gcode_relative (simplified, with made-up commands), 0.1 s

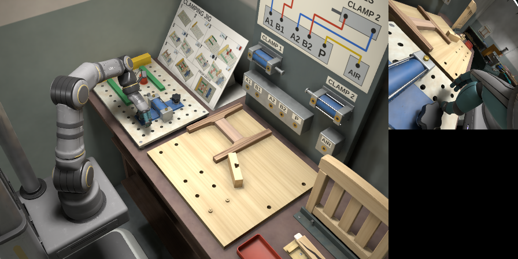R 387 148 75, 0 1 -100, -3 -100 -1, 38, tips 14 18 104, 18 68 106, 3 69 105. Base. Camera -52 -812 1078, 40 58 -71, 82 -57 0

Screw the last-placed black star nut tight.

G91 G1 X4.9 Y9.5 Z-0.4 A0.0 B0.0 C0.0 S43.4
M100 (thumb) -0.3 -1.1 -0.2
